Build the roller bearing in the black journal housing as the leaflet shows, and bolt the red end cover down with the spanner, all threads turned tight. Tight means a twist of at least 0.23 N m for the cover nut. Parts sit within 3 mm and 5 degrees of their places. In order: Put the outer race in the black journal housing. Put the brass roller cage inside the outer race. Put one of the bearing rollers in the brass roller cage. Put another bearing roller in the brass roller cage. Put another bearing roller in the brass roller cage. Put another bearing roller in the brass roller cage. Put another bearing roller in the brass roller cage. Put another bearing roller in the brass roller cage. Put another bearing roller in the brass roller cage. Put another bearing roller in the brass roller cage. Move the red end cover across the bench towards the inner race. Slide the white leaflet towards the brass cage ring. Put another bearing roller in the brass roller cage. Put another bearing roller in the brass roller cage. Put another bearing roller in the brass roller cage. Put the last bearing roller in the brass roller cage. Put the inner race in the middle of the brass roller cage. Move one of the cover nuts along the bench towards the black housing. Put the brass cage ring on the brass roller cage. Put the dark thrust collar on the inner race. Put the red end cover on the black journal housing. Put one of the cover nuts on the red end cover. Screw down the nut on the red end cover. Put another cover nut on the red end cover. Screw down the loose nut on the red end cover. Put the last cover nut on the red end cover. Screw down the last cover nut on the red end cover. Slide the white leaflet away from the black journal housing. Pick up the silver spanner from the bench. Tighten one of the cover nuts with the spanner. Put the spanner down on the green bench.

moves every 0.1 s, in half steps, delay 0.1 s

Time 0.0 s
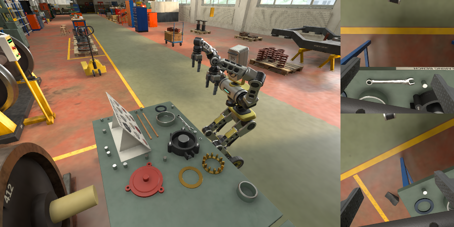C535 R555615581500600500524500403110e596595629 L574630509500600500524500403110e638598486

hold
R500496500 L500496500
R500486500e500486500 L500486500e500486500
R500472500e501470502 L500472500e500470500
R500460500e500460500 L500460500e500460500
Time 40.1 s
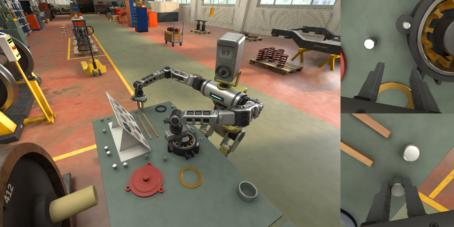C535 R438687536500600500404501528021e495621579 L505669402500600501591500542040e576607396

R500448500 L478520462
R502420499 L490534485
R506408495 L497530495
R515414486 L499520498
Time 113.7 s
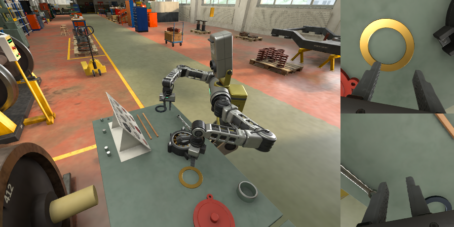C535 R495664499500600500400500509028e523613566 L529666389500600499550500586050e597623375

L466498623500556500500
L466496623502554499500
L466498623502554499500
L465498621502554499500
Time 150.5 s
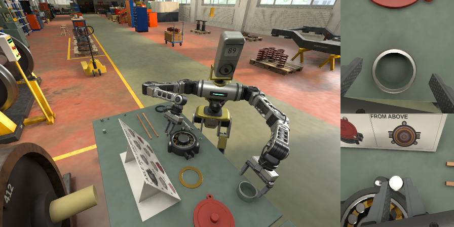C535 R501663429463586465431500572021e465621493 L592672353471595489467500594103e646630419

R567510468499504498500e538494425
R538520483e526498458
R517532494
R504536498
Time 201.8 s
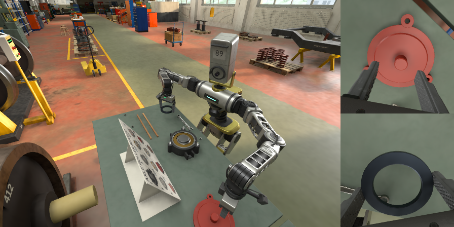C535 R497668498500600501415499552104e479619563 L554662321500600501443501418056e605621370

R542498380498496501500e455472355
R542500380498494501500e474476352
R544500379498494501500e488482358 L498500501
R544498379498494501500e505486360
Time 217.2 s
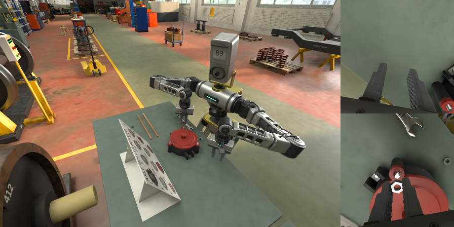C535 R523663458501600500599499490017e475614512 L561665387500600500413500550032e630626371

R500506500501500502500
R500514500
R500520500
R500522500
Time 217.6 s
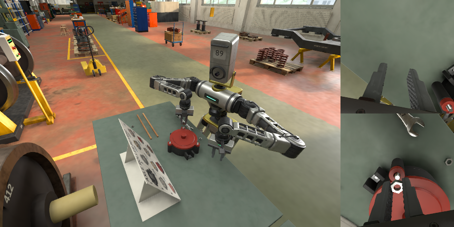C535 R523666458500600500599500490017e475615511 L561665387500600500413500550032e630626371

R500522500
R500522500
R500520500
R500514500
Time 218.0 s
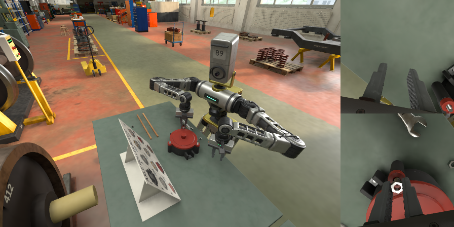C535 R523671458500600500599500490017e474618511 L561665387500600500413500550032e630626371

R500510500
hold
hold
R500500500500530500500
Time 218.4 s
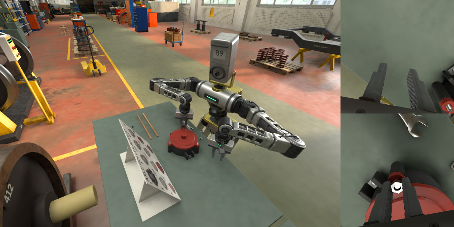C535 R523672458500600500599500490017e474619511 L561665387500600500413500550032e630626371

R500500500500564500500
R500500500500590500500e501488502
R500500500500608500500
R500500500500616500500
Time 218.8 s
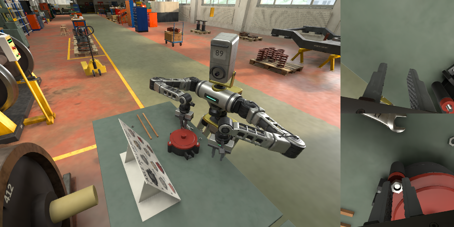C535 R523672458500600500573500432017e475617511 L561665387500600500413500550032e630625371

R500500500500618500500e500486504
R500500500500618500500
R500500500500618500500
R500500500500618500500e502482504
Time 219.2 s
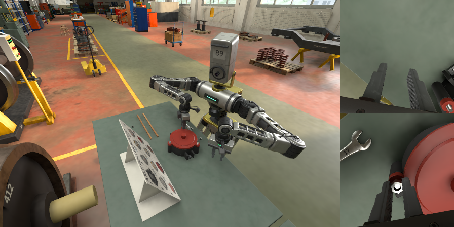C535 R523672458500600500493500400017e475614511 L561665387500600500413500550032e630626371

R500500500500618500500
R500500500500618500500
R500500500500618500500
R500498500500618500500e505480502
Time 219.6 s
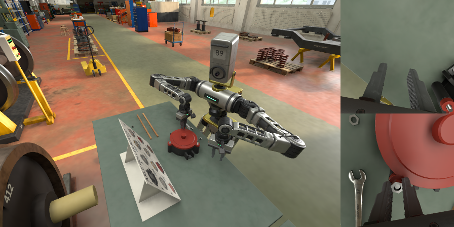C535 R523672458501600500417500444017e475611512 L561665387500600500413500550032e630625371

R500498500500618500500
R500498500500618500500
R500498500500618500500
R500498500500618500500e507476501
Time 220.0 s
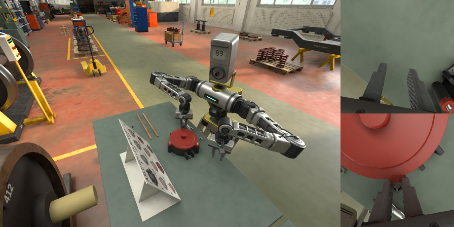C535 R523672457501600499405501530017e476607512 L561665387500600500413500550032e630626371

R500498500500618500500
R500498500500618500500
R500498500500618500500
R500498500500618500500e511474499
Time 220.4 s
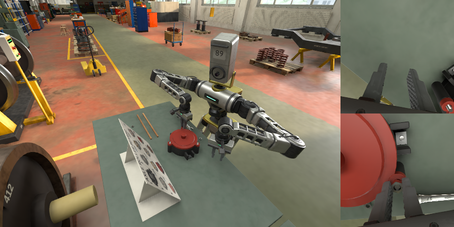C535 R523672458500600499464501593017e478603512 L561665387500600500413500550032e630626371

R500498500500614500500
R500498500500598500500
R500498500500568500500
R500498500500494500500
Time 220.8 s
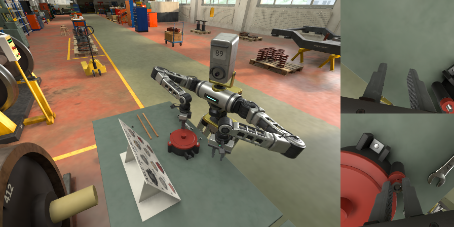C535 R523672458500600499534501594017e480598512 L561665387500600500413500550032e630626371

R500498500500422500510
R500498500500390500500
R500500500500382500500e495516498
R500500500500382500500
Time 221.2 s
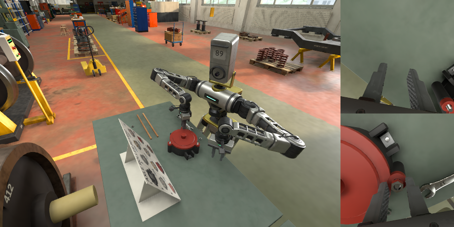C535 R523672457500600499463501593027e478602512 L561665387500600500413500550032e630626371

R500500500500382500500
R500502500500382500500
R500500500500382500500
R500500500500382500500
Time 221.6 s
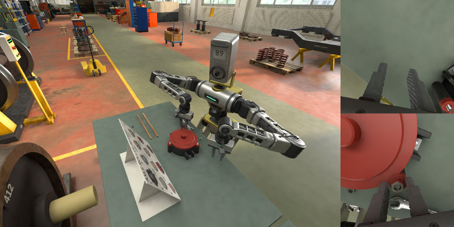C535 R523672457501600499404501529027e476607512 L561665387500600500413500550032e630625371

R500500500500382500500e497512499
R500500500500382500500
R500500500500382500500
R500500500500382500500
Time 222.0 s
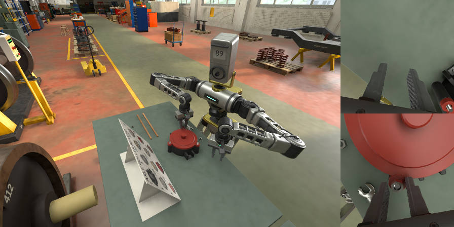C535 R523672457501600500418501443027e476611512 L561665387500600500413500550032e630626371

R500500500500382500500
R500500500500382500500e497510499
R500500500500382500500
R500500500500382500500
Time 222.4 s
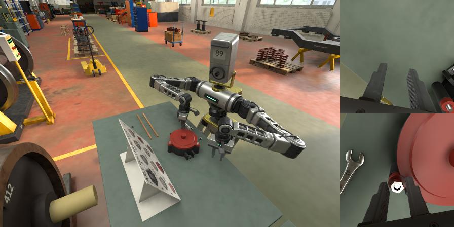C535 R523672457500600500494500400027e475614511 L561665387500600500413500550032e630626371

R500500500500382500500
R500500500500382500500e499508498
R500500500500382500500
R500500500500382500500
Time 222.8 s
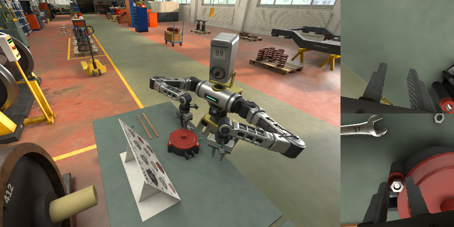C535 R523672457500600500574500433027e475617511 L561665387500600500413500550032e630625371

R500502500500382500500
R500500500500384500500
R500500500500400500500e500502500
R500500500500482500500
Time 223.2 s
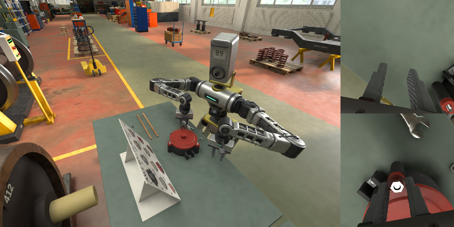C535 R523672457500600500599500511027e474619511 L561665387500600500413500550032e630626371

R500500500500570500487
R500500500500610500500
R500500500500618500500
R500500500500618500500
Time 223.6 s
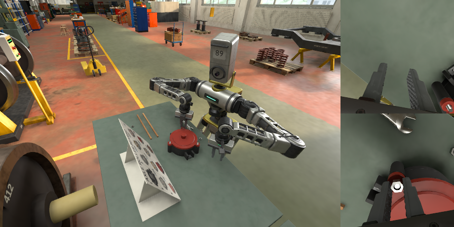C535 R523672458500600500584500445019e475618511 L561665387500600500413500550032e630626371

R500500500500618500500e503482501
R500500500500618500500
R500500500500618500500
R500500500500618500500
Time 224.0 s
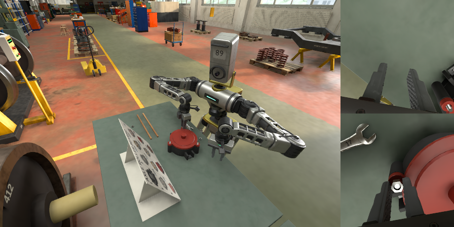C535 R523672458500600500510500400019e475615511 L561665387500600500413500550032e630625371

R500500500500618500500e502484504
R500500500500618500500
R500500500500618500500
R500500500500618500500e504480503
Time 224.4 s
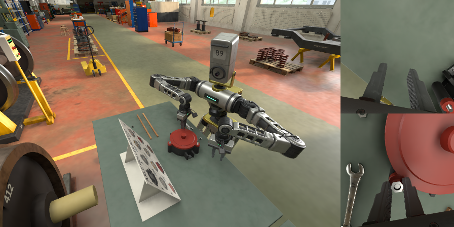C535 R523672458500600500428500431019e475612512 L561665387500600500413500550032e630626371

R500500500500618500500
R500500500500618500500
R500500500500618500500
R500500500500618500500
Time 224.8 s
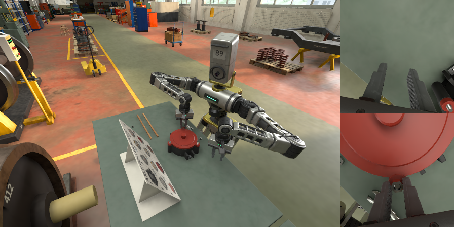C535 R523672458500600500401500513019e476608512 L561665387500600500413500550032e630626371

R500500500500618500500e505478502
R500500500500618500500
R500500500500618500500
R500500500500618500500
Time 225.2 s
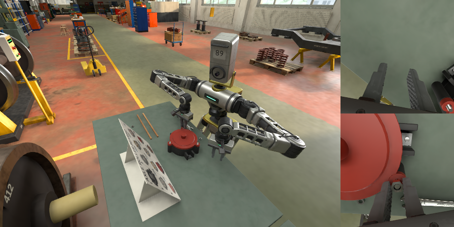C535 R523672458500600500449500586019e477604512 L561665387500600500413500550032e630625371

R500500500500618500500e509476500
R500500500500616500500
R500500500500608500500
R500500500500568500500
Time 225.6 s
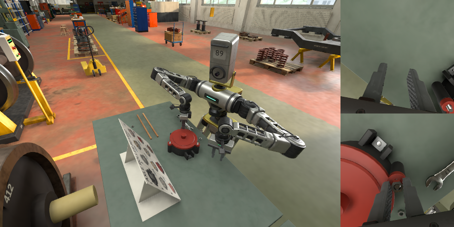C535 R523672458500600500532500595019e479599512 L561665387500600500413500550032e630626371

R500500500500524500500
hold
hold
R500500500500462500510
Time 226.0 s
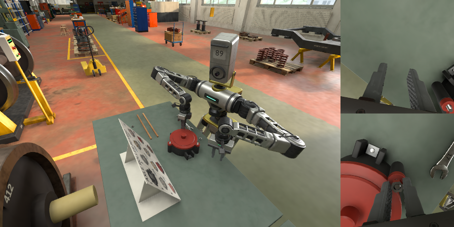C535 R523672458500600500542500591019e480599512 L561665387500600500413500550032e630626371

R500500500500422500508
R500500500500398500500e494514501
R500500500500388500500
R500500500500384500500
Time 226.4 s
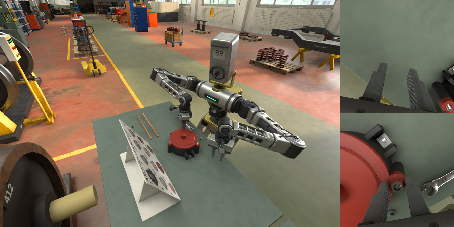C535 R523672458500600500473500596027e478602512 L561665387500600500413500550032e630626371

R500500500500382500500
R500500500500382500500
R500500500500382500500e496514500
R500500500500382500500
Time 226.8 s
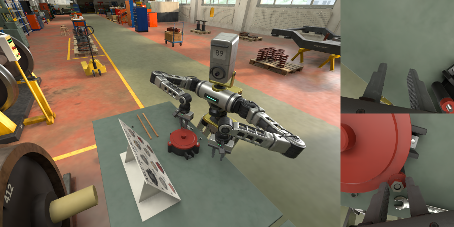C535 R523672458500600500408500538027e477607512 L561665387500600500413500550032e630626371

R500500500500382500500
R500500500500382500500
R500500500500382500500e496514500
R500500500500382500500
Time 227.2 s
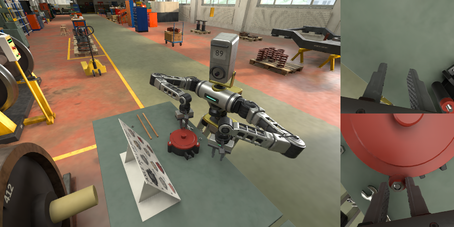C535 R523672458500600500413500452027e476610512 L561665387500600500413500550032e630625371

R500500500500382500500
R500500500500382500500
R500502500500382500500e499510498
R500500500500382500500
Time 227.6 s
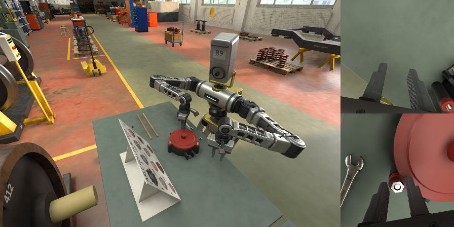C535 R523672458500600500484500401027e475614511 L561665387500600500413500550032e630625371

R500500500500382500500
R500500500500382500500
R500500500500384500500
R500500500500394500500e501506497
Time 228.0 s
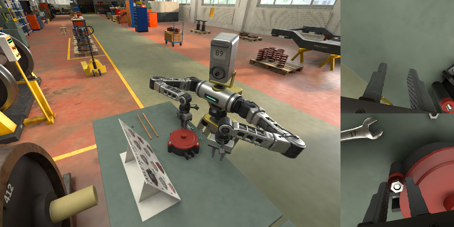C535 R523672458500600500567500425027e474617511 L561665387500600500413500550032e630625371

R500500500500418500500
R500500500500490500500
R500500500500562500487
R500500500500600500500
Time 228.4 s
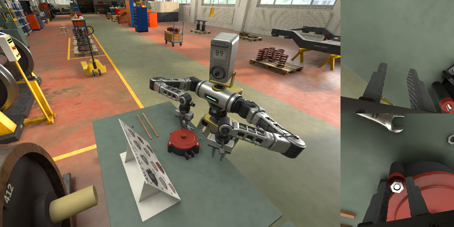C535 R523672458500600500575500434018e474617511 L561665387500600500413500550032e630625371

R500500500500614500500e503484501
R500500500500618500500
R500500500500618500495
R500500500500618500500
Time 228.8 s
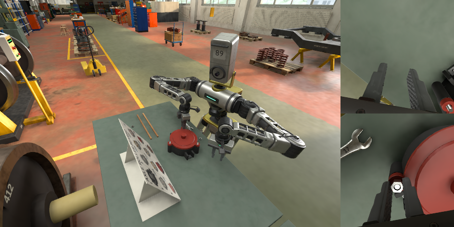C535 R523672458500600500496500400018e475614512 L561665387500600500413500550032e630626371

R500502500500618500500e503484501
R500502500500618500500
R500502500499618498500
R500502500499618498500e504484503
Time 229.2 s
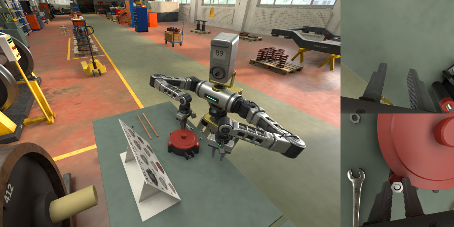C535 R523672457500600499419500441018e475611512 L561665387500600500413500550032e630626371

R500502500500618500500
R500502500500618500500
R500502500500618500500
R500502500500618500500e506480499
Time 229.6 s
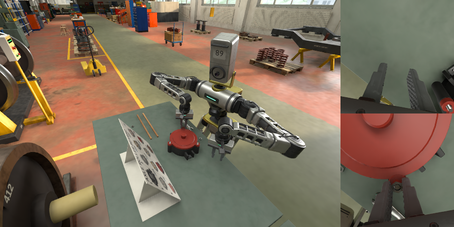C535 R523672457500600499403500526017e476608512 L561665387500600500413500550032e630625371

R500502500500618500500
R500502500500618500500
R500502500499618498500
R500502500499618498500e509478500
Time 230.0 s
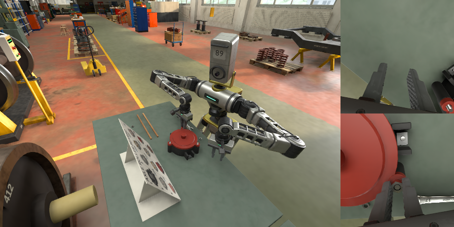C535 R523673457500600499461501592017e477604512 L561665387500600500413500550032e630626371

R500502500500616500500
R500502500500608500500
R500502500500586500500
R500502500500510500500
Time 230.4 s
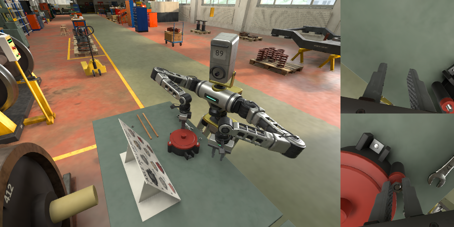C535 R523673458499600500537501593017e479599512 L561665387500600500413500550032e630626371

R500502500500432500510
R500502500500394500500
R500500500500382500500e494516501
R502500499500380500500
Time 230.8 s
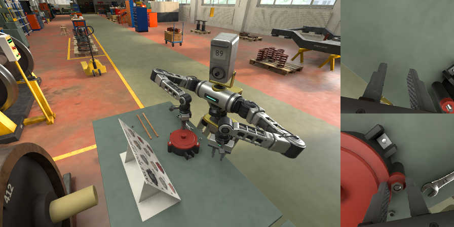C535 R523673458500600499471501596027e478603512 L561665387500600500413500550032e630626371

R502500499500382500500
R500500500500382500500
R498500501500382500500
R500500500500382500500
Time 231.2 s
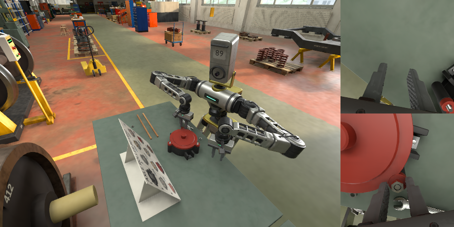C535 R523673458500600500407500537027e476608512 L561665387500600500413500550032e630626371

R499500498500382500500e497512499
R500500500500382500500
R500498500500382500500
R500500500500382500500
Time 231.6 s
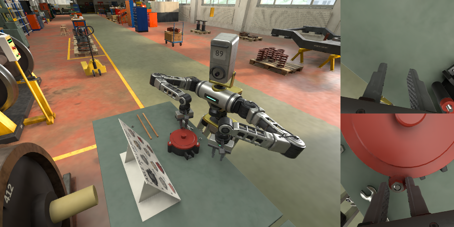C535 R523673458500600500414500450027e476611512 L561665387500600500413500550032e630626371

R500502500500382500500e496514500
R500500500500382500500
R500500500500382500500
R500500500500382500500e499508498
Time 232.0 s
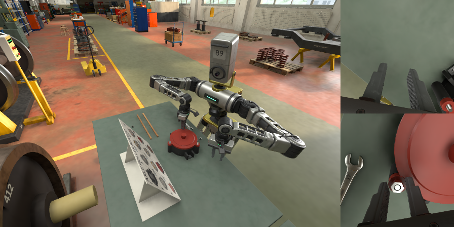C535 R523673458500600500486500401027e475615511 L561665387500600500413500550032e630626371

R500500500500382500500
R500500500500382500500
R500500500500382500500
R500500500500382500500
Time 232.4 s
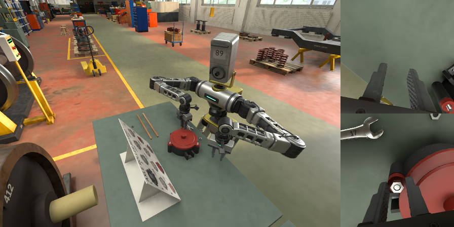C535 R523673458500600500569500427027e475617511 L561665387500600500413500550032e630625371

R500500500500382500500e501506497
R500500500500386500500
R500500500500396500500
R500502500500436500500
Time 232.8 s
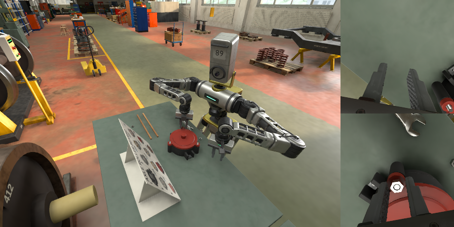C535 R523673458500600500600500504027e474619511 L561665387500600500413500550032e630625371

hold
R500500500
R500500500500500500500
hold
R500500500500508500487
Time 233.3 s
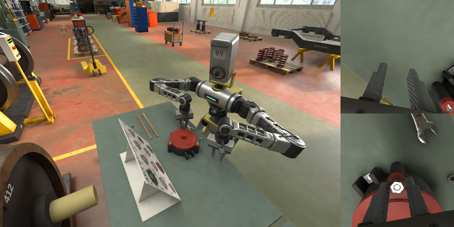C535 R523673457500600500599500513027e474620511 L561665387500600500413500550032e630625371

R500500500500544500500
R500500500500582500500
R500500500500604500500e501486502
R500500500500614500500
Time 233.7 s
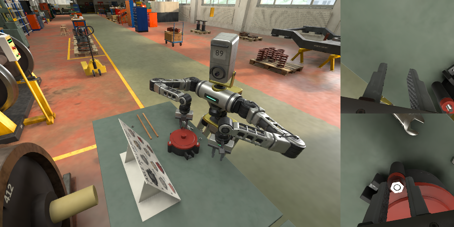C535 R523673457500600500592500461019e474618511 L561665387500600500413500550032e630625371

R500500500500618500500
R500500500500618500500
R500500500500618500500e503482501
R500500500500618500500
